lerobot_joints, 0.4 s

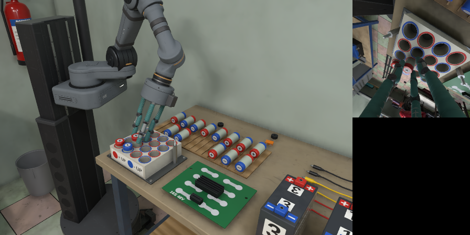R joints -23 51 26 118 -49 55 24, 410 -186 80, -27 -33 -90, 58 70 -43, 38. Torso joints 751. Base. Camera 816 -867 563, -33 82 -46, 93 37 0
{"j1.pos": -23.5, "j2.pos": 51.1, "j3.pos": 26.1, "j4.pos": 118.0, "j5.pos": -49.4, "j6.pos": 54.9, "j7.pos": 23.9, "grip.pos": 30, "t1.pos": 751.1, "forward.pos": 0.0, "left.pos": 0.0, "turn_left.pos": 0.0}

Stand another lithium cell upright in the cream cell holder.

{"j1.pos": -11.0, "j2.pos": 54.9, "j3.pos": 18.8, "j4.pos": 125.4, "j5.pos": -17.2, "j6.pos": 41.6, "j7.pos": -9.6, "grip.pos": 22, "t1.pos": 751.1, "forward.pos": 0.0, "left.pos": 0.1, "turn_left.pos": 0.0}
